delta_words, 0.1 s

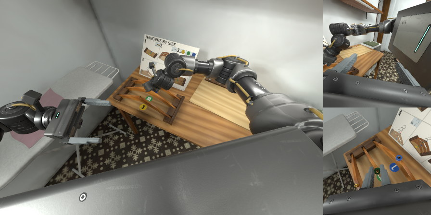R -87 485 471, -46 71 54, 76 1 65, 18. L -183 299 144, 99 12 2, 1 6 -100, 110. Base. Camera 645, 0 84 54, 100 0 0

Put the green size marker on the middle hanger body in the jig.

R left 1 down 4 away 3 tipaway 0 close 18 L right 0 B500500500
